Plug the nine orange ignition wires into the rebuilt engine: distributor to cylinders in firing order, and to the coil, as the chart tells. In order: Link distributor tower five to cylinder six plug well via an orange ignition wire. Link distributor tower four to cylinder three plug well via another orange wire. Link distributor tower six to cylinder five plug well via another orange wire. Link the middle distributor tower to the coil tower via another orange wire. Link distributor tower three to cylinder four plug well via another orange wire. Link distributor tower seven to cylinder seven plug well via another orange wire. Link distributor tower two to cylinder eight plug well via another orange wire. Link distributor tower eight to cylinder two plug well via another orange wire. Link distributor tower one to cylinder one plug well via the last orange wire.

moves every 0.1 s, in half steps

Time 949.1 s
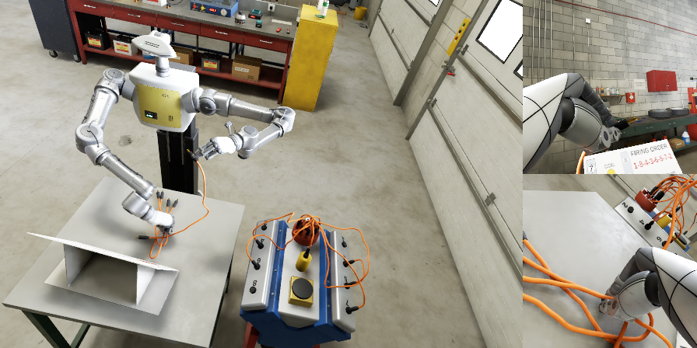C542 R429800467500600500599500510000t517543635i518554635m507549567r489547560e344716516 L462689474420550466513570571000t517459633i518439634m507452568r489454561e551702580

Rt502517494 Lt499472487
Rt502517494 Lt499472487
Rt502517494 Lt499472487
Rt502517494 Lt499472487
Rt502517494 Lt499472487
Rt502517494 Lt499472487
Rt502517494 Lt499472487
R497494505t502517494 Lt499472487
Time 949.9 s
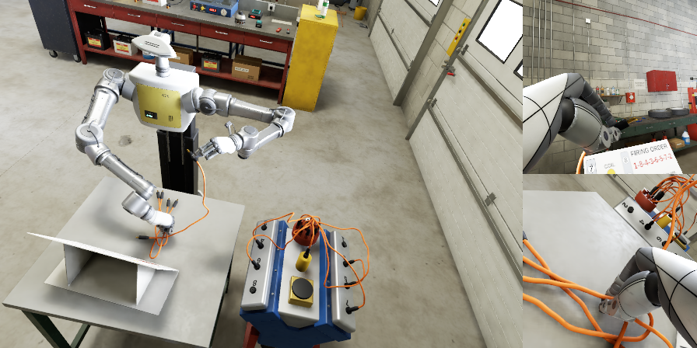C542 R429800467500600500599500510000t517543635i518554635m507549567r489547560e344716516 L462689474420550466513570571000t517459633i518439634m507452568r489454561e551702580

R497490503t502517494 Lt499472487
R493482504t502517494 Lt499472487
R489476505t502517494 Lt499472487
R485472504t502517494 Lt499472487
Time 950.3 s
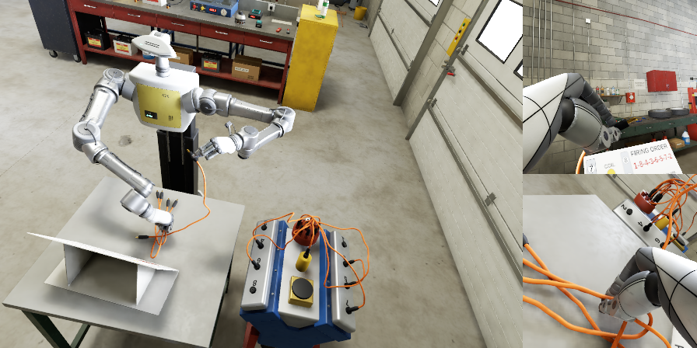C542 R427797468500600500599500510000t517543635i518554635m507549567r489547560e342714515 L462689474420550466513570571000t517459633i518439634m507452568r489454561e551702580

R480470503t502517494 Lt499472487
R474470505t502517494e483476496 Lt499472487
R468474504t502517494e477480498 Lt499472487
R462480504t502517494e473490499 Lt499472487
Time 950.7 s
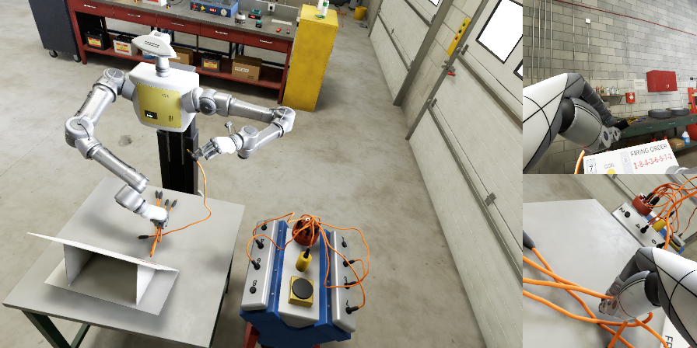C542 R422792468500600500599500510000t517543635i518553635m507549567r489547560e336708514 L462689474420549466513570571000t517459633i518439634m507452568r489454561e551702580

R457484503t502517494e468492502 Lt499472487
R455486503t502517494 Lt499472487
R457488503t502517494 Lt499472487
R458494505t502517494 Lt499472487
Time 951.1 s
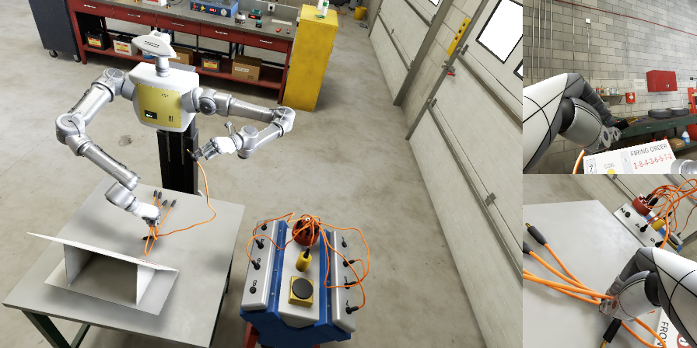C542 R413789468500600500599500510000t517543635i518553635m507549567r489547560e328706515 L462689474420550466513570571000t517459633i518439634m507452568r489454561e551702580

R457496503t502517494 Lt499472487
R457498503t502517494 Lt499472487
R462500504t502517494 Lt499472487
R468502504t502517494 Lt499472487
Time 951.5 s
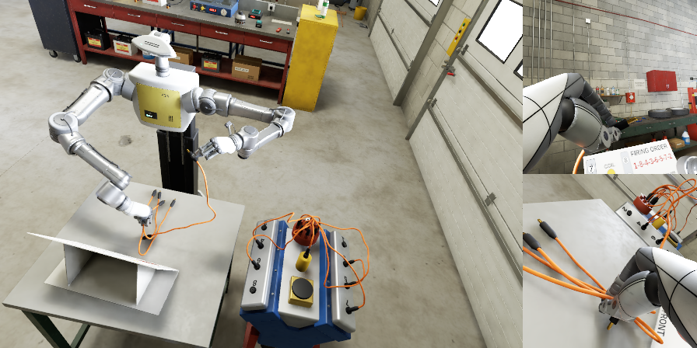C542 R405790468500600500599500510000t517543635i518553635m507549567r489547560e321706516 L462689474420550466513570571000t517459633i518439634m507452568r489454561e551702581

R474500505501498502500t502517494 Lt499472487
R482498503t502517494e495498503 Lt499472487
R488498503t502517494e502498499 Lt499472487
Rt502517494 Lt499472487
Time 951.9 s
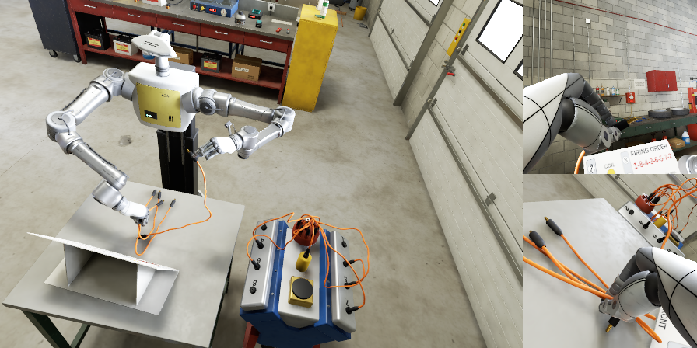C542 R402790468499600500599501511000t517543635i518553635m507549567r489547560e318706516 L462689474420550466513570571000t517459633i518439634m507452568r489454561e551702581

Rt502517494 Lt499472487
Rt502517494 Lt499472487
Rt502517494 Lt499472487
Rt502517494 Lt499472487
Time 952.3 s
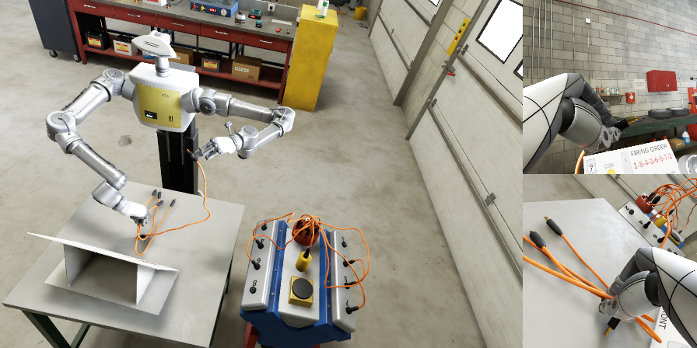C542 R402790468499600500599501511000t517543635i518553635m507549567r489547560e318705516 L462689474420550466513570571000t517459633i518439634m507452568r489454561e551702581

Rt502517494 Lt499472487
Rt502517494 Lt499472487
Rt502517494 Lt499472487
Rt502517494 Lt499472487
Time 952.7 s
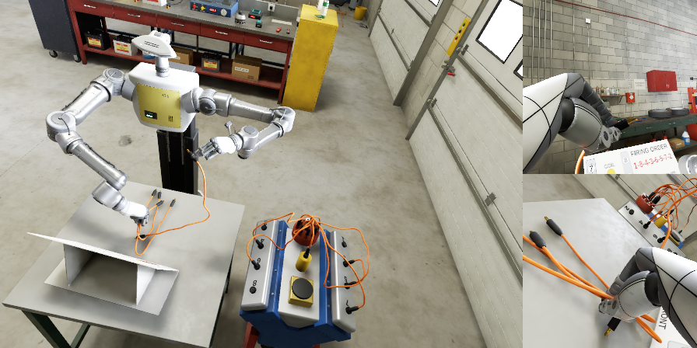C542 R402790468499600500599501511000t517543635i518553635m507549567r489547560e318705516 L462689474420550466513570571000t517459633i518439634m507452568r489454561e551702581

Rt502517494 Lt499472487
Rt502517494 Lt499472487
Rt502517494 Lt499472487
Rt502517494 Lt499472487
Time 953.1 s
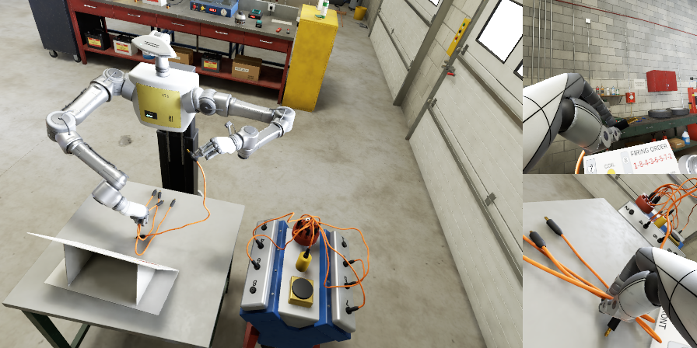C542 R402790468499600500599501511000t517543635i518553635m507549567r489547560e318705516 L462689474420550466513570571000t517459633i518439634m507452568r489454561e551702581

Rt502517494 Lt499472487
Rt502517494 Lt499472487
Rt502517494 L497496505t499472487
Rt502517494 L495492505t499472487
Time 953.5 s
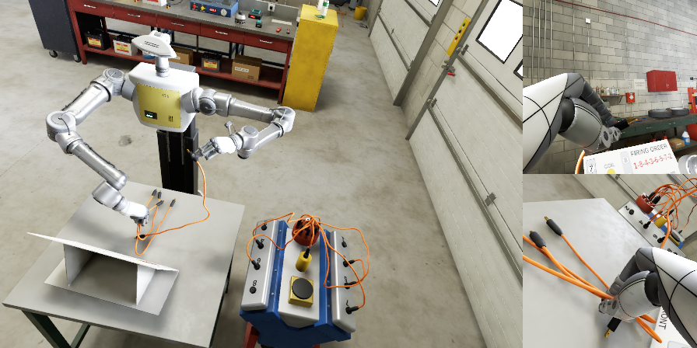C542 R402790468499600500599501511000t517543635i518553635m507549567r489547560e318705516 L462689474420550466513570571000t517459633i518439634m507452568r489454561e551702581

Rt502517494 L491488504t499472487
Rt502517494 L485480504t499472487
Rt502517494 L478472504t499472487
Rt502517494 L474464505t499472487
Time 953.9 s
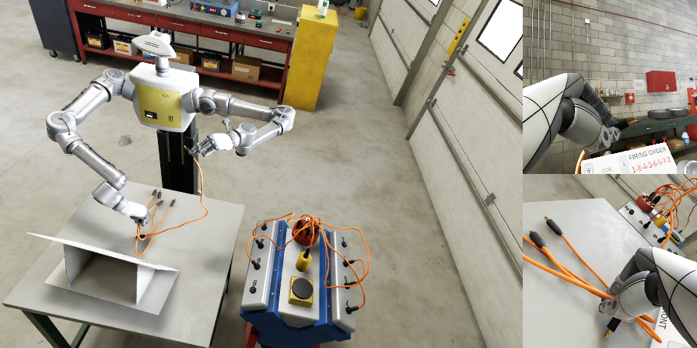C542 R402790468499600500599501511000t517543635i518553635m507549567r489547560e318705516 L458685474420550466513570571000t517459633i518439634m507452568r489454561e551699579

Rt502517494 L470460504t499472487
Rt502517494 L466456505t499472487
R499498502499500498500t502517494 L466456505t499472487
Rt502517494 L464456505t499472487
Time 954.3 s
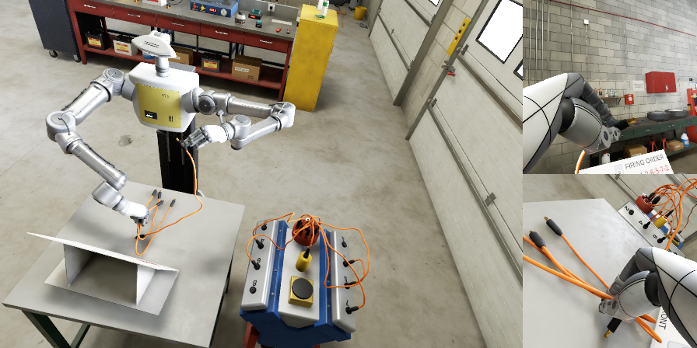C542 R402790468500600500599500511000t517543635i518553635m507549567r489547560e318706516 L452677474420550466513570571000t517459633i518439634m507452568r489454561e549692575

Rt502517494 L464454505t499472487
Rt502517494 L464454505499500498500t499472487
Rt502517494 L466454505t499472487
Rt502517494 L466454505t499472487
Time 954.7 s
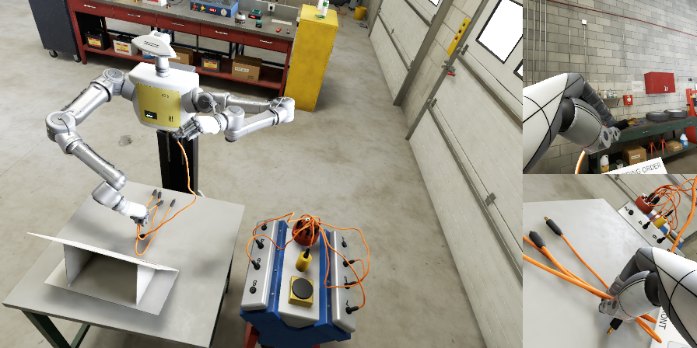C542 R402790468500600500599500511000t517543635i518553635m507549567r489547560e318706517 L445668474420550466514569571000t517459633i518439634m507452568r489454561e547683571

Rt502517494 L466454505t499472487
Rt502517494 L467454507t499472487
Rt502517494 L467452507t499472487
Rt502517494 L471452508t499472487e485464483
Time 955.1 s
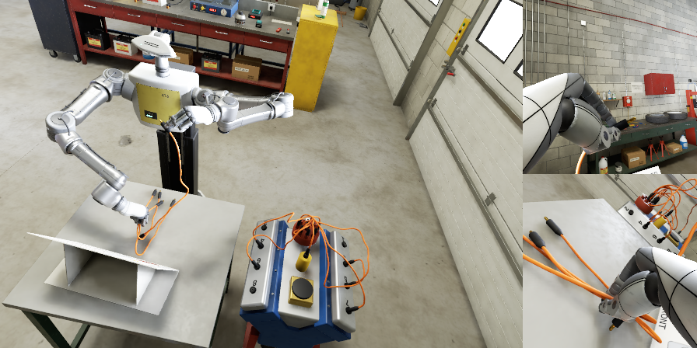C542 R402790468500600500599500511000t517543635i518553635m507549567r489547560e318706517 L438659474420550467514569571000t517459633i518439634m507452568r489454561e544675567

Rt502517494 L477450508t499472487e485460489
Rt502517494 L488446509t499472487
Rt502517494 L495444512t499472487
Rt502517494 L499444513t499472487
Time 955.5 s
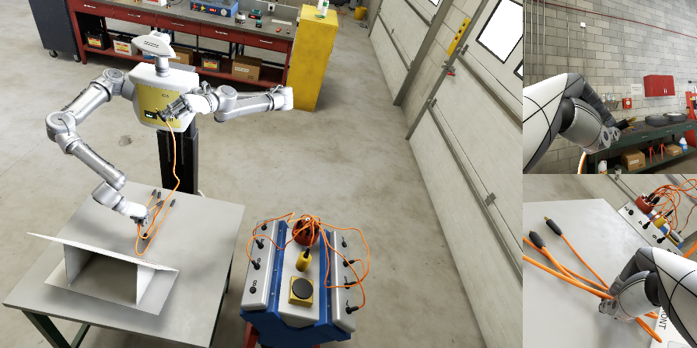C542 R402790468500600500599500511000t517543635i518553635m507549567r489547560e318706517 L436650475420550466514569571000t517459633i518439634m507452568r489454561e542667568

Rt502517494 L502442514t499472487
Rt502517494 L504442514t499472487
Rt502517494 L504442514499500498500t499472487
Rt502517494 L504444514t499472487
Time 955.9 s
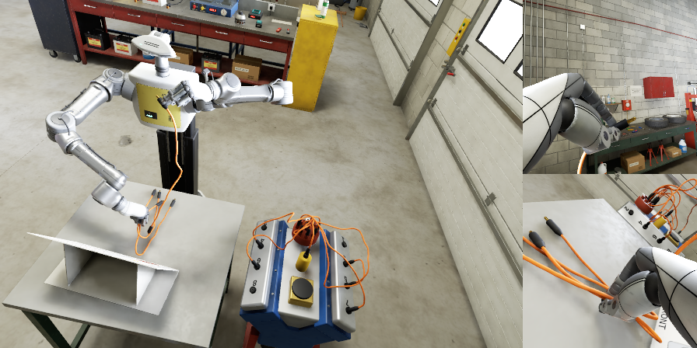C542 R402790468500600500599500511000t517543635i518553635m507549567r489547560e318706517 L438637477420550467514569571000t517459633i518439634m507452568r489454561e540662570

Rt502517494 L502450514t499472487
Rt502517494 L501458512t499472487
Rt502517494 L500464508t499472487
Rt502517494 L500474506t499472487
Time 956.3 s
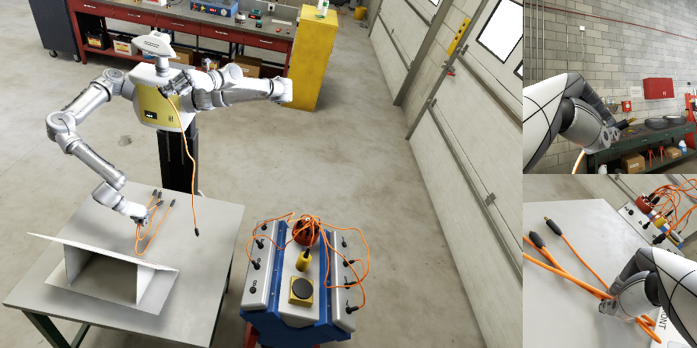C542 R402790468500600500599500511000t517543635i518553635m507549567r489547560e318706517 L438629479420550467514569571000t517459633i518439634m507452568r489454561e539659570

Rt502517494 L500484506t499472487
Rt502517494 Lt499472487
Rt502517494 Lt499472487
Rt502517494 Lt499472487
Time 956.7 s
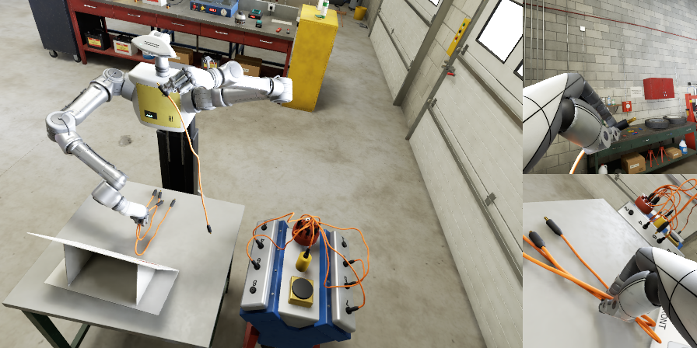C542 R402790468500600500599500511000t517543635i518553635m507549567r489547560e318706517 L439628479420550466514569571000t517459633i518439634m507452568r489454561e539659570

Rt502517494 Lt499472487
Rt502517494 Lt499472487
Rt502517494 Lt499472487
Rt502517494 L495498503t499472487
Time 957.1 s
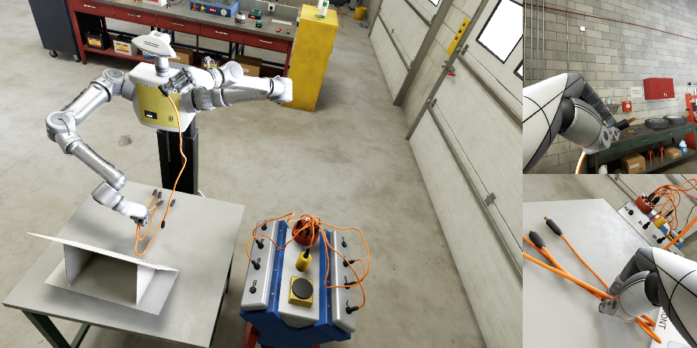C542 R402790468500600500599500511000t517543635i518553635m507549567r489547560e318706517 L438628479420550466514569571000t517459633i518439634m507452568r489454561e539659570

Rt502517494 Lt499472487
Rt502517494 Lt499472487
Rt502517494 Lt499472487
Rt502517494 Lt499472487
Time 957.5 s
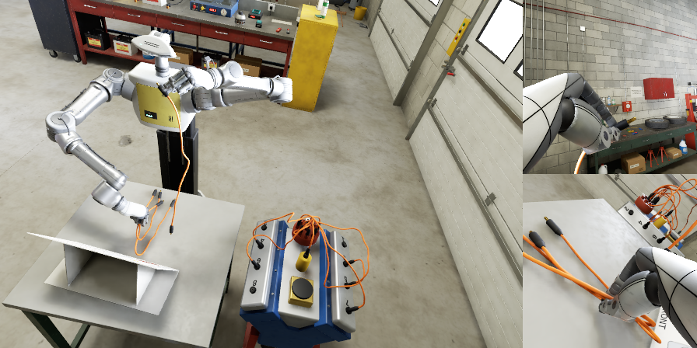C542 R402790468500600500599500511000t517543635i518553635m507549567r489547560e318706517 L438628479420550466514569571000t517459633i518439634m507452568r489454561e539659569

Rt502517494 Lt499472487
Rt502517494 Lt499472487
Rt502517494 Lt499472487
Rt502517494 Lt499472487
